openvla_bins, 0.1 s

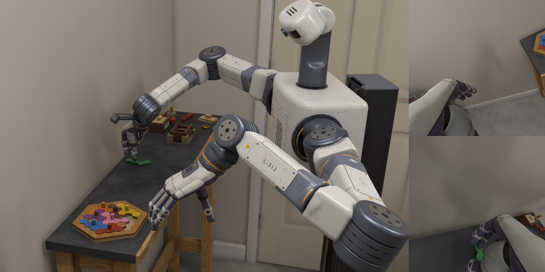R -255 59 1823, -4 93 37, -49 -34 80, 22, tips 15 28 125, 24 65 126, 6 65 125, -10 41 66, -21 39 60. L -45 174 1114, -2 93 38, 99 -2 11, 96, tips 15 12 123, 21 -106 124, 4 -106 125, -13 -107 122, -28 -104 102. Base. Camera 1672, 2 -93 -38

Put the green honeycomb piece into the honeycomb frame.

129 128 140 128 131 128 60 128 128 128 128 128 128 128 128 128 128 128 128 128 128 128 128 128 128 128 128 128 255 128 128 128 128 128 128 128 128 128 128 128 128 128 128 128 128 128 128
